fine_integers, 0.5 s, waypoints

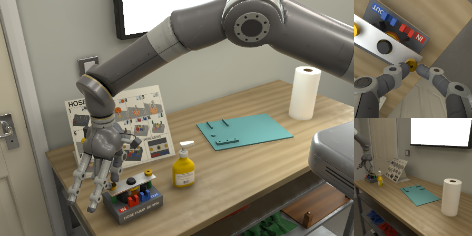R 452 559 957, 0 0 -100, -63 77 0, 10, tips 0 -18 176, 30 122 159, 0 16 178, -30 124 157. Base. Camera -308 716 1535, 80 -38 -46, -44 -90 -1
45241,55947,95694,10568,-29573,42,993,0,-1768,17571,3034,12239,15910,0,1556,17804,-3034,12423,15687,0,0,0

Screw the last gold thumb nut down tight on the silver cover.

45252,55987,95501,10979,-29421,50,772,0,-1525,17569,3034,12487,15675,0,1323,17810,-3034,12427,15681,-6,2,4
